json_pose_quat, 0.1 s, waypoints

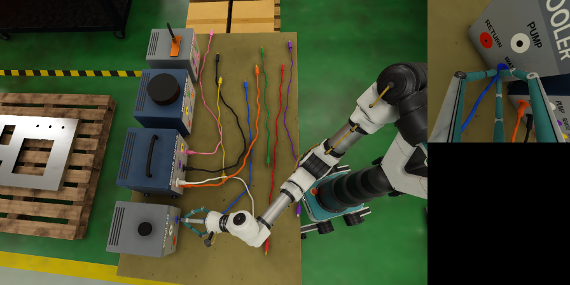R 771 -68 54, 79 -29 -54, -5 -91 42, 9, tips 0 -12 198, 7 3 197, -11 7 198. Base. Camera 541 16 1089, 2 -34 -94, -96 27 -12
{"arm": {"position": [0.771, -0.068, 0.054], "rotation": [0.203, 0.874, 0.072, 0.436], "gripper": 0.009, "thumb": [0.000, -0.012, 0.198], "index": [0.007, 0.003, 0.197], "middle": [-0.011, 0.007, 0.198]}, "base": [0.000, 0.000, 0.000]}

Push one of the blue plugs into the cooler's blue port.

{"arm": {"position": [0.782, -0.072, 0.053], "rotation": [0.205, 0.871, 0.072, 0.441], "gripper": 0.000, "thumb": [-0.001, -0.001, 0.194], "index": [0.001, -0.001, 0.196], "middle": [0.002, -0.006, 0.191]}}
